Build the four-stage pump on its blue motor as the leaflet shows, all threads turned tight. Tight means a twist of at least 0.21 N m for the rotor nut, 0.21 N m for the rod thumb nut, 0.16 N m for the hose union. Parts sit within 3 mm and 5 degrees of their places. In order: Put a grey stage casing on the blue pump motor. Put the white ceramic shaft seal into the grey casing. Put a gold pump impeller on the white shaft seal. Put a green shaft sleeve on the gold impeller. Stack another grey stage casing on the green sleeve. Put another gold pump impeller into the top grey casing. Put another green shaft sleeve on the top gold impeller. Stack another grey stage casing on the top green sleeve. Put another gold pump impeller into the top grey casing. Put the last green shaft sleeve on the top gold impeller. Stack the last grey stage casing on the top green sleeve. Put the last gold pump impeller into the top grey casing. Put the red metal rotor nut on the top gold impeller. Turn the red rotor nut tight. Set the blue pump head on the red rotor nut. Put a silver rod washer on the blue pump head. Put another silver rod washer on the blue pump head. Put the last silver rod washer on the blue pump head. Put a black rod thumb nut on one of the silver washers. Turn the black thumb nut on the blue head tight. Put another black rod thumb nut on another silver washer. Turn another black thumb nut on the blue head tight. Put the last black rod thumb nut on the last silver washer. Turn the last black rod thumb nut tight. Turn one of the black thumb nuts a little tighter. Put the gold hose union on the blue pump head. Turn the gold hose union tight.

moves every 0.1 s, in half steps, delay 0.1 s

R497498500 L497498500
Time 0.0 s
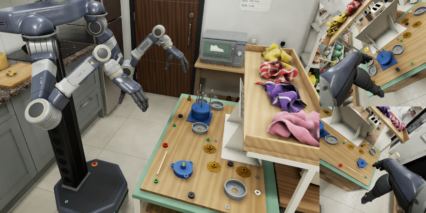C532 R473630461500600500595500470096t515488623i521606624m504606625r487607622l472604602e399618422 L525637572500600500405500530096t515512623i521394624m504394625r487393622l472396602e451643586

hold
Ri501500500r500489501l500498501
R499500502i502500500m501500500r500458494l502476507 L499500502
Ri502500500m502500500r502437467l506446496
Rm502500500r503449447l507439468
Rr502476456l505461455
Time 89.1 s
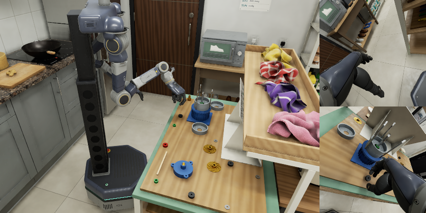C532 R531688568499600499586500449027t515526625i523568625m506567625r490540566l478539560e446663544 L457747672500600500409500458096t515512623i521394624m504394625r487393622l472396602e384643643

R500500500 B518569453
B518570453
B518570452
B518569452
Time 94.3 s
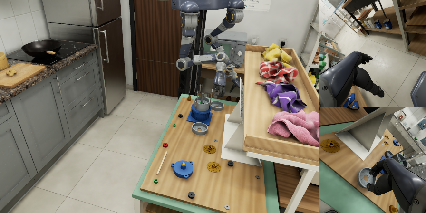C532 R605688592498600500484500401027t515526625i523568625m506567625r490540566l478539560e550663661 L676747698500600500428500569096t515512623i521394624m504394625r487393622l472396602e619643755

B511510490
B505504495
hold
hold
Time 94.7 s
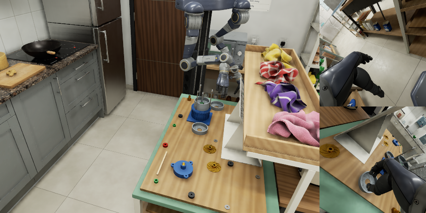C532 R607688589498600501481500402027t515526625i523568625m506567625r490540566l478539560e553663660 L680747694500600500430500571096t515512623i521394624m504394625r487393622l472396602e623643753

hold
hold
hold
hold
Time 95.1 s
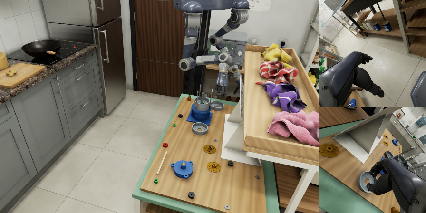C532 R607688589498600501481500402027t515526625i523568625m506567625r490540566l478539560e553663660 L680747694500600500430500571096t515512623i521394624m504394625r487393622l472396602e623643753

hold
hold
R509502495
R524506489
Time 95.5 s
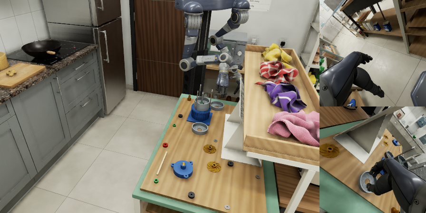C532 R607688589498600501481500402027t515526625i523568625m506567625r490540566l478539560e553663658 L680747694500600500430500571096t515512623i521394624m504394625r487393622l472396602e623643753

R549510478
R569516469
R581520460
R588520458
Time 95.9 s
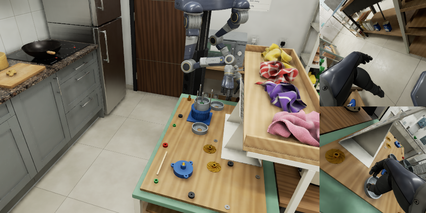C532 R619691584498600501481500402027t515526625i523568625m506567625r490540566l478539560e558660640 L680747694500600500430500571096t515512623i521394624m504394625r487393622l472396602e623643753

R584516460
R573514467
R550508476498504499500
R530502486498510499500
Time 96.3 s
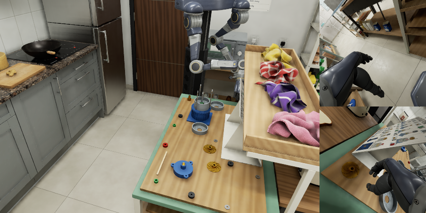C532 R637695575498600501481500402027t515526625i523568625m506567625r490540566l478539560e570654627 L680747694500600500430500571096t515512623i521394624m504394625r487393622l472396602e623643753

R522500489500520497500
R522502489500528497500
R524500489498532499500
R524500489498534499500
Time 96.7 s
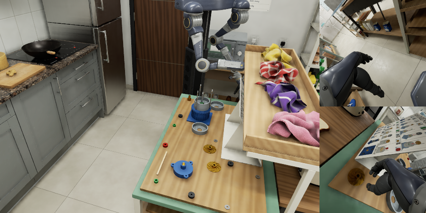C532 R642696572499600500464500407027t515526625i523568625m506567625r490540566l478539560e580649623 L680747694500600500430500571096t515512623i521394624m504394625r487393622l472396602e623643753

R524500489500534497500
R520500491498530499500
R515500494498522499500
R507504498500516500500
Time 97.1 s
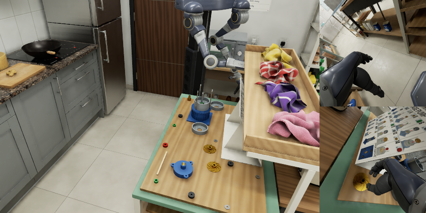C532 R648696570500600500443499418027t515526625i523568625m506567625r490540566l478539560e591642621 L680747694500600500430500571096t515512623i521394624m504394625r487393622l472396602e623643753

R504512498
R501518498
R500512500
hold
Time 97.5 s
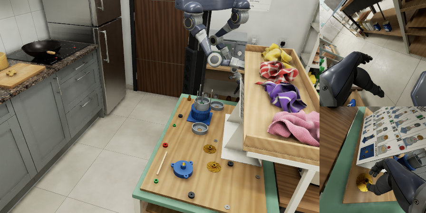C532 R649699569499600500439500421027t515526625i523568625m506567625r490540566l478539560e593640621 L680747694500600500430500571096t515512623i521394624m504394625r487393622l472396602e623643753

hold
R496500502
hold
R497506500
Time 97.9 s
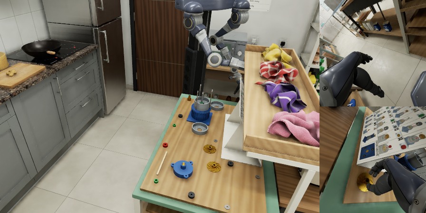C532 R649699569499600500439500421027t515526625i523568625m506567625r490540566l478539560e593641621 L680747694500600500430500571096t515512623i521394624m504394625r487393622l472396602e623643753

R500512500
R499520502500500497500
R499524502
R497522500
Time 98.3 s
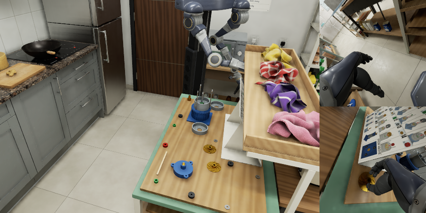C532 R649704569500600500439500421027t515526625i523568625m506567625r490540566l478539560e594641622 L680747694500600500430500571096t515512623i521394624m504394625r487393622l472396602e623643753

R500514500
R499506502
hold
Rt500505500i500497501m500497501
Rt500506500m500496501
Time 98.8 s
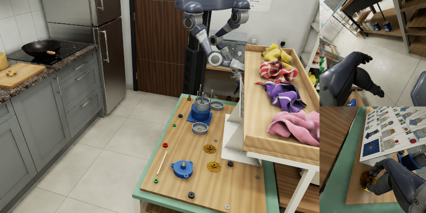C532 R649706569501600500439500421027t515526625i523568625m506567625r490540566l478539560e594641622 L680747694500600500430500571096t515512623i521394624m504394625r487393622l472396602e623643753

Rt500506500i500495500m500495500
Rt500501500i500493500m500494500
Rt500499500i500494500m500494500
R497500500i500494500m500495500
